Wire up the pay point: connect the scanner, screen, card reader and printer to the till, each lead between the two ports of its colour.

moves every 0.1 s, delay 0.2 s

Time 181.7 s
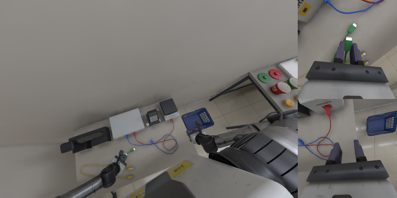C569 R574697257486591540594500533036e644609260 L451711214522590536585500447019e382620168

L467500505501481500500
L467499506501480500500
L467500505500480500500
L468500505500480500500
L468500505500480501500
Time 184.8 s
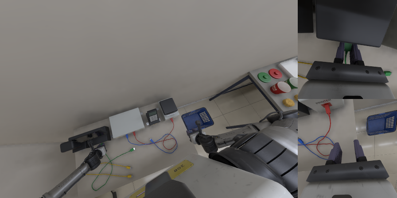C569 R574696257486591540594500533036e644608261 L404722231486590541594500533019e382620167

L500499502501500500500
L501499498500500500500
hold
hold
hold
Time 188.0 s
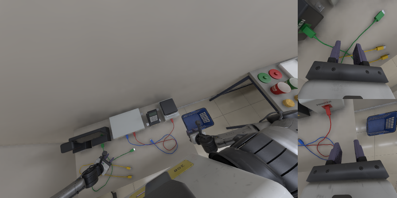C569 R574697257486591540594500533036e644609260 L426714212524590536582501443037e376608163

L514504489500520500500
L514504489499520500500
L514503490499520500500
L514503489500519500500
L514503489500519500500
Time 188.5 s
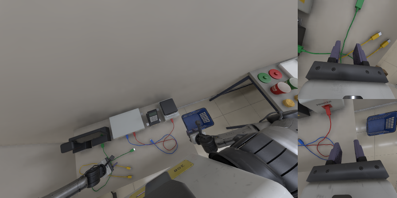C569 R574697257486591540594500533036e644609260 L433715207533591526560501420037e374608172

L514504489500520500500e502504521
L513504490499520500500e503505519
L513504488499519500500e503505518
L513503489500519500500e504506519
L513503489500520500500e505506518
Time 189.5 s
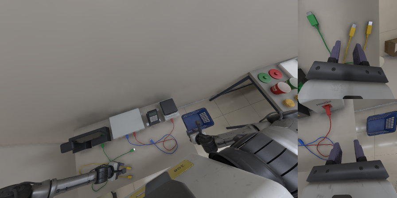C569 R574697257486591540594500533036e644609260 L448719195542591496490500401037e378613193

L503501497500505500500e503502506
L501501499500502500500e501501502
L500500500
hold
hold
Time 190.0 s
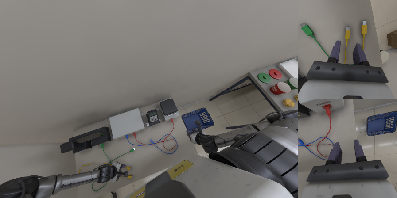C569 R574697257486591540594500533036e644609260 L450720193540591490477500403037e380615197

hold
L507507499500498500500e504509492
L512514498500497500500e508518484
L515522495500497499500e512524479
L513526497500497500500e513525480
L508523498e512520486
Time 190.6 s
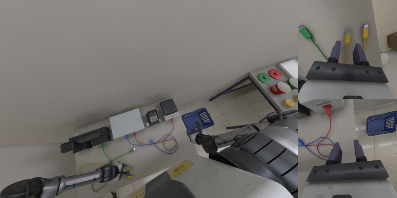C569 R574697257486591540594500533036e644609260 L454724193541591491479500402037e381618195

L503516500500499500500e508512493
L499508501e504505497
Le501502499
hold
L500501500500500500463
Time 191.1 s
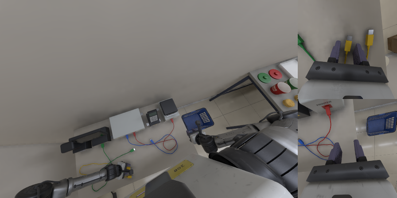C569 R574697257486591540594500533036e644609260 L456732192541591492482500402037e386627189

hold
hold
hold
hold
hold
hold
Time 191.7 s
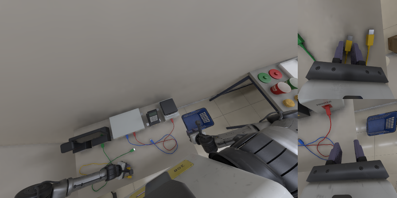C569 R574697257486591540594500533036e644609260 L456732192541591492482500402023e386627189

hold
hold
hold
L501492499
L500482499500499500500e492491487
L499469502500497500500e486483480
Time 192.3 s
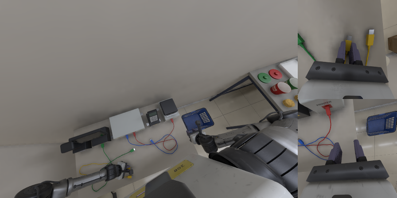C569 R574697257486591540594500533036e644609260 L456732192541591492482500402014e386627188

L499461503500495500500
L498464509500489500500
L497473512500483500500
L497482513500481499500
L496489514501480499500
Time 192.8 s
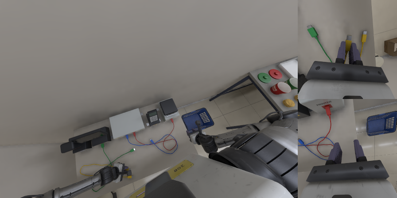C569 R574697257486591540594500533036e644609260 L456716194541591497494500400014e380619179

L496494514501480500500
L496496513500480500500
L496498514500480500500
L496499515500480500500
L496500514500480500500
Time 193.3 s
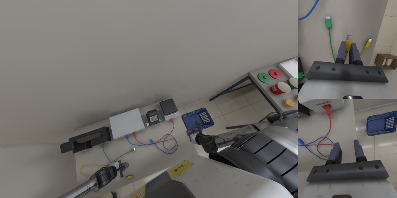C569 R574697257486591540594500533036e644609260 L454711201541591511526500403014e379616168

L496500513500480500500
L495500513500480500500
L495500514501480500500
L495500514501480500500
L495500513500480500500
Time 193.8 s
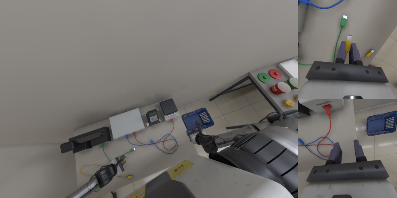C569 R574697257486591540594500533036e644609260 L451711209533591526562500421014e382619160

L495500514500481500500
L495500514500481500500
L495500513500480500500
L495500513500480501500e509509495
L495500513500480501500e509510497
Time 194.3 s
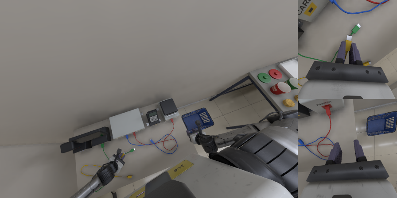C569 R574697257486591540594500533036e644609260 L448711216522591536585500448014e387623155

L495500513501480500500e509510497
L495500512500480500500e510511496
L495499513500480500500
L495499513500481500500
L494500512500480500500
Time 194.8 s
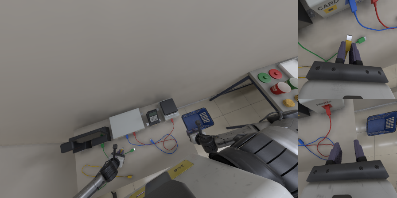C569 R574697257486591540594500533036e644609260 L446711223508591541598500482014e392628153

L494500512500480500500
L495502513500480500500
L494506514500480500500
L494513514500482501500
L495523513500488501500
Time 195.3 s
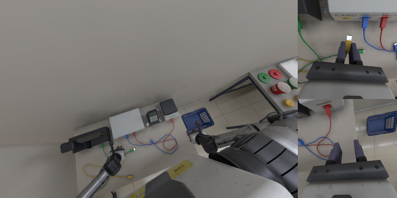C569 R574697257486591540594500533036e644609260 L443711229493591541598499518014e398635152

L496529511500494500500e513514512
L496523512e507509513
L495512513e503505512
L497504509e501503507
Le500501502
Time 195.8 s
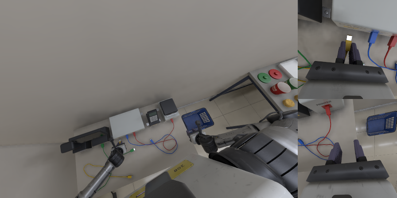C569 R574697257486591540594500533036e644609260 L440723236486591540594500533014e406643157

hold
L500499500
hold
hold
L499499503
L498498507
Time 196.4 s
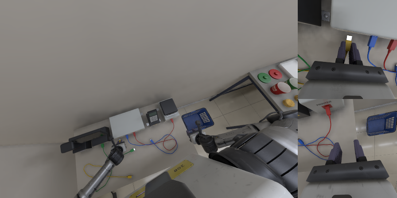C569 R574697257486591540594500533036e644609260 L440723238486591540594500533014e406643158

L497498510501500500500
L496499511
L496499512502500501500
L495499515
L494499516502500501500
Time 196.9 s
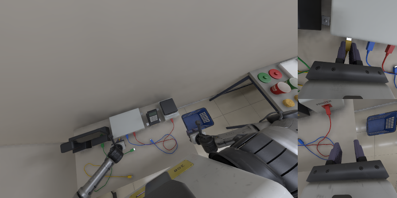C569 R574697257486591540594500533036e644609261 L439723241487591540594499533014e406644160

L493499519503500501500
L493499519
hold
hold
hold
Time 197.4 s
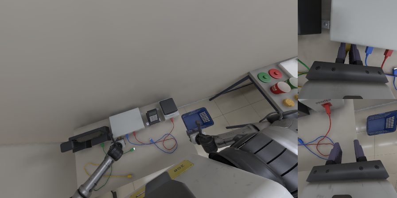C569 R574697257486591540594500533036e644609261 L438723243486591540594500533014e406644163

L496499510
L498499506502500500500
L499499502501500500500
L501499498500500500500
L501499497
hold
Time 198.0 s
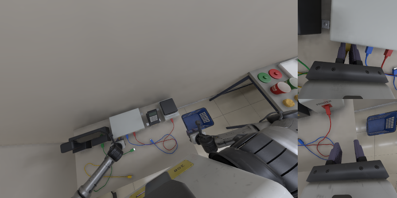C569 R574697257486591540594500533036e644609260 L438723242486590540594500533014e406644162

hold
L500499499500500500521
L500499500
hold
hold
hold
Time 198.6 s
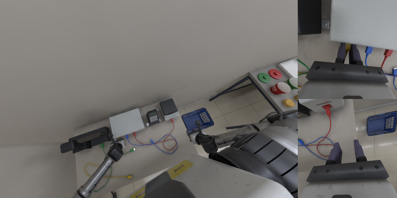C569 R574697257486591540594500533036e644609260 L438723243486591540594500533019e406644161

hold
hold
hold
L501493497e495496499
L502484492
L504474486500503500503
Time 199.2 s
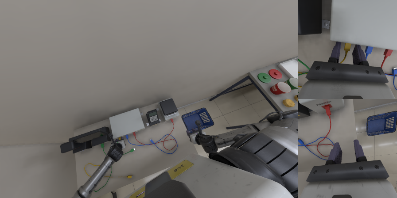C569 R574697257486591540594500533036e644609260 L438722242486590540594500533035e406644161

L506471480500507500500
L507478476500513500500
L507489475500517500500
L507498476500519500500
L506502478500519499500
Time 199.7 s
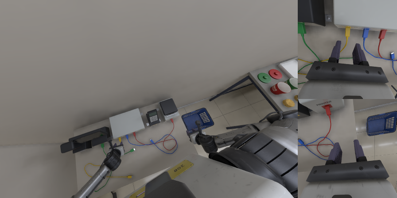C569 R574697257486591540594500533036e644609260 L440711234490590541597500524035e400637155

L506504478500520499500
L505504478500520500500
L505504479500519500500
L505504479501519499500e488486500
L505504478501520499500
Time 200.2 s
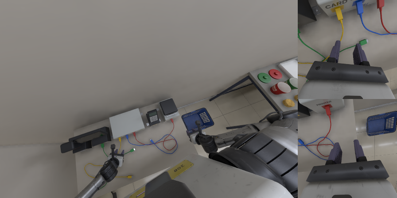C569 R574697257486591540594500533036e644609260 L444712221507590542599500485038e393629150

L505504478500520500500
L506504478500519500500
L505504478500519500500
L505505477500520500500
L505504477500520500500
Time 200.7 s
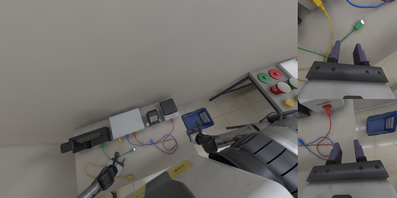C569 R574697257486591540594500533036e644609260 L447714210521590538588500452038e388623150

L505504477500519499500
L505504477500519499500
L505504478500519500500
L505504478500519500500
L505504477500520500500
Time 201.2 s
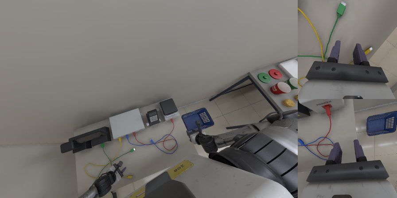C569 R574697257486591540594500533036e644609260 L449716198534590528565499424038e385618152

L504504477500520500500
L505504477500519500500
L505504477500519500500
L504504477500519500500
L503504479500518499500
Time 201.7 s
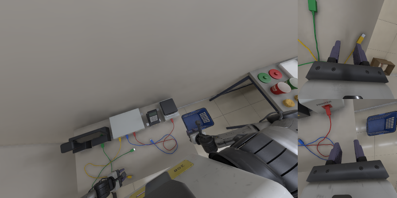C569 R574697257486591540594500533036e644609260 L452718186541590515535500406038e382617156

L503503483500514499500
L502502488500510500500
L501501494499506500500
hold
L500500501500500500500
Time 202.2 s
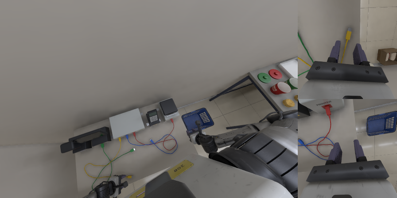C569 R574697257486591540594500533036e644609260 L453720177545589504509500400038e380617162

hold
hold
hold
L500500500
hold
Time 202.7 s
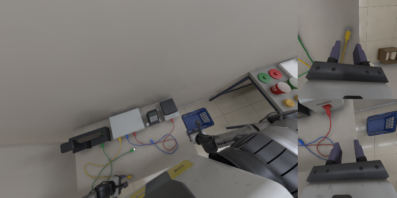C569 R574697257486591540594500533036e644609260 L453720177545589504509500400038e380617163

L504504500500501500500
L509510501500503500500
L514518502500504500500
L515524502500504501500
L512525501
L506520501500501500500
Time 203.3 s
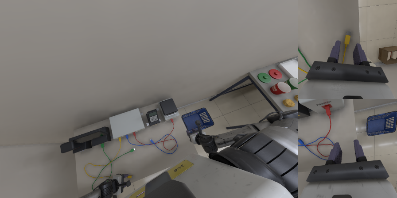C569 R574697257486591540594500533036e644609260 L457725177545589502505500400038e383621165

L501512500
L499505500
hold
hold
L499501500500500500462
hold
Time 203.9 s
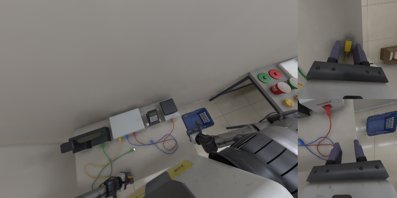C569 R574697257486591540594500533036e644609260 L460732178545590501503500400038e387628168

hold
hold
L500501500
hold
hold
hold
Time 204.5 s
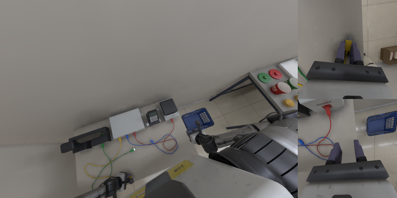C569 R574697257486591540594500533036e644609260 L460732178545590501503500400016e387628168

hold
hold
L501492500e496495503
L501482500e491489500
L501468502500499500500
L503460504500497500500
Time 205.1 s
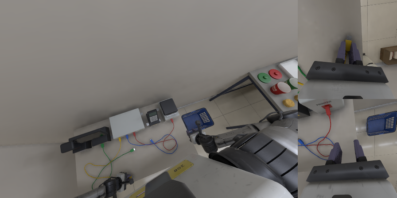C569 R574697257486591540594500533036e644609260 L460731177545590501503500400014e387627169

L510461514500491500500
L517469523500485500500
L521481528500482500500
L522490530500481500500
L522497531501480499500
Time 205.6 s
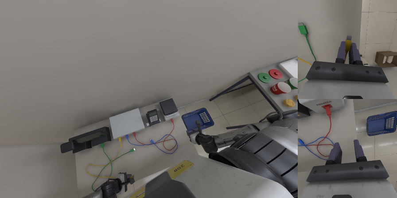C569 R574697257486591540594500533036e644609260 L465712184543590508518500402014e382620163

L521499531501480500500
L521500530500480500500
L521500530500480500500
L521500530501480500500e523524502
L520500530501480500500
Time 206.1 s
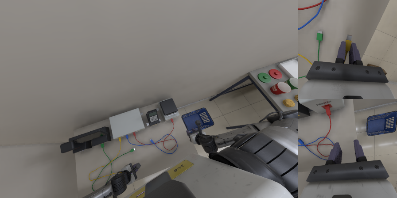C569 R574697257486591540594500533036e644609260 L476711200538590523552500414014e391630161

L520500530501480500500
L521500529500481500500
L521500529500481500500
L520500530500480500500
L520500529500480500500
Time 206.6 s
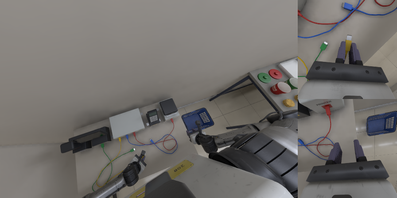C569 R574697257486591540594500533036e644609260 L487711216528589535578500438014e404643162

L521499529500480500500
L520500529501480500500e537519509
L520500529501481500500
L520500529500481500500
L520499528500480500500
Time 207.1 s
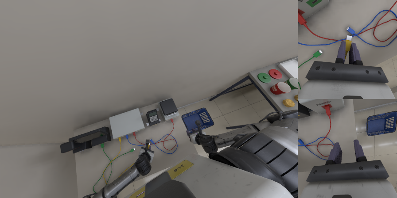C569 R574697257486591540594500533036e644609260 L497711231513589543595500470014e423654165

L520499528500480500500
L520500528500481500500
L520500529500481501500e544508518
L520500528500480501500e543506519
L519505528501481500500
